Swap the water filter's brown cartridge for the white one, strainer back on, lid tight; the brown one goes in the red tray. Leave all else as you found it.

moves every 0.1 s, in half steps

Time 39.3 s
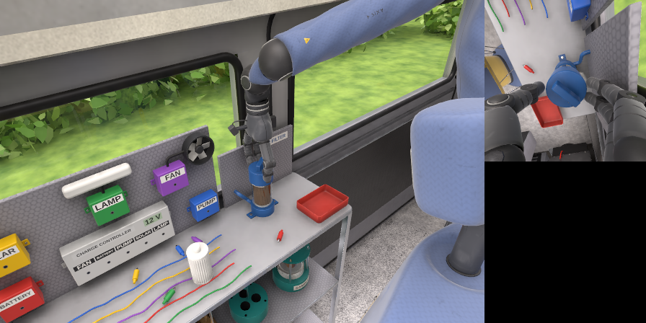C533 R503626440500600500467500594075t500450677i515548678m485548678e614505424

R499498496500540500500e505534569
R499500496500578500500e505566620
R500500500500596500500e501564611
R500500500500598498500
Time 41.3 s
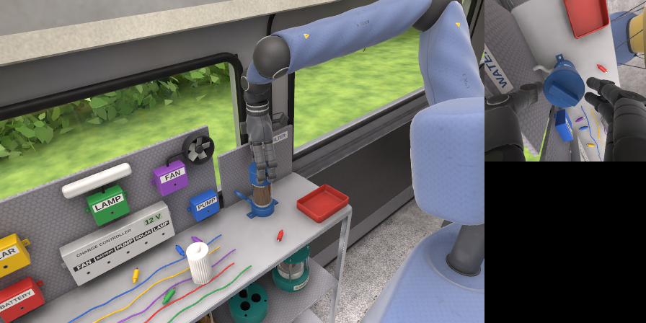C533 R503626440500600500514500401076t500450677i515548678m485549678e612529460

R500498498500600500500e496520519
R500498498502600500500
R501498496502598500500e495516515
R499500496500598500500
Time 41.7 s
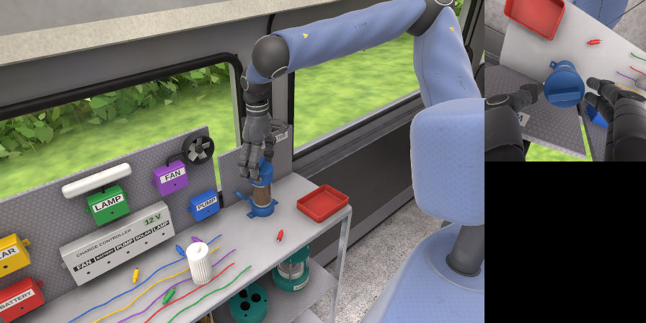C533 R503627440500600500444500417076t500449677i515548678m485549678e611532463

R499498496500598500500e503496497
R500498498500594500500e505486487
R501496496500592500500
R500498498500594500500e497516515
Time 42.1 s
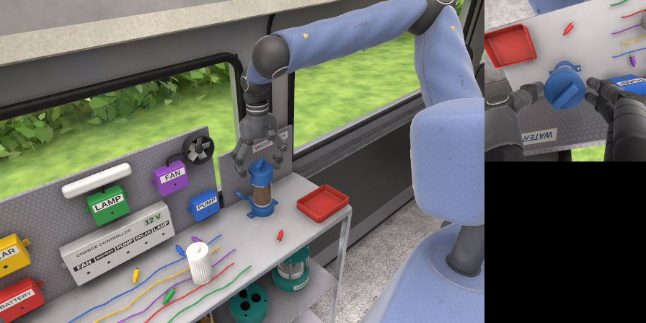C533 R503626440500600500404500472076t500449677i515548678m485549678e611532463

R500500500500596500500
R499498496500596500500e503494495
R499498496500592500500e505486487
R499496496502568500500
